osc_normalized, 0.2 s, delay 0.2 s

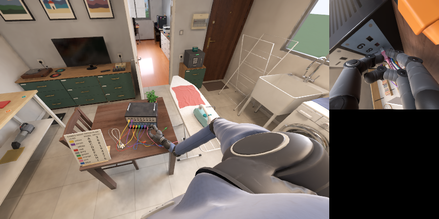R 804 -294 818, 97 23 2, -13 60 -79, 0, tips 0 -11 169, 15 12 177, -15 -25 119. Base. Camera 125 -52 1738, 61 -39 -69, -54 -84 0

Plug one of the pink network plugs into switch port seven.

[0.006, -0.004, -0.004, 0.000, 0.000, 0.000, 1.00, 0.000, 0.000, 0.000, 0.000, 0.000, 0.000, 0.000, 0.000, 0.000, 0.000, 0.000, 0.000]
